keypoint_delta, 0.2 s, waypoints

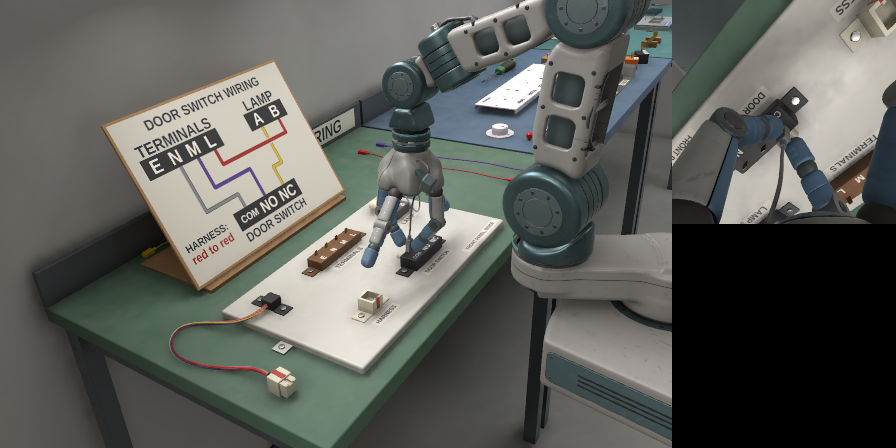R 79 537 937, -5 100 -6, -81 -1 58, 10, tips 0 -15 158, 124 0 138, 0 15 157, -124 0 138. Base. Camera 601, -4 47 88, 100 8 0

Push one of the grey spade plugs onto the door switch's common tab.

R494488496505500517520501506t500505500i500500500m500495500r500500500 B500500500
